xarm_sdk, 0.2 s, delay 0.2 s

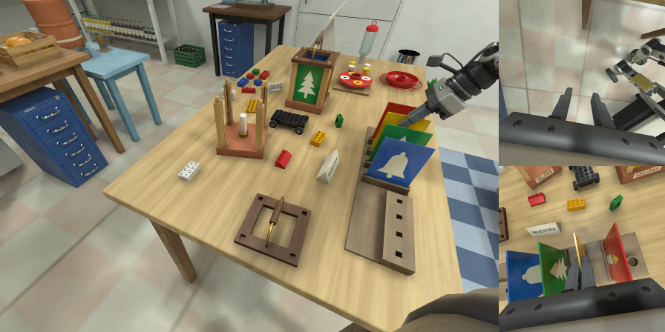R 455 -602 916, 33 38 -86, 69 -72 -5, 2. L 370 351 1002, 0 0 -100, -78 -63 0, 36. Base. Head -20 45. Camera 117 -28 1263, 67 -24 -71, -34 -94 0
right.set_servo_cartesian([455.2, -602.4, 915.9, -176.5, -30.0, 42.2])
right.set_gripper_position(18)
left.set_servo_cartesian([369.6, 350.8, 1002.2, -180.0, -0.4, -51.0])
left.set_gripper_position(275)
base.move(0.0, 0.0, 0.0)
head.move(-20.0, 44.9)

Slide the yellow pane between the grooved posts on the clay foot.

right.set_servo_cartesian([459.3, -598.6, 958.6, -176.3, -29.0, 39.1])
right.set_gripper_position(4)
left.set_servo_cartesian([369.5, 350.9, 1002.3, -180.0, -0.4, -51.0])
base.move(0.1, 0.0, 0.0)
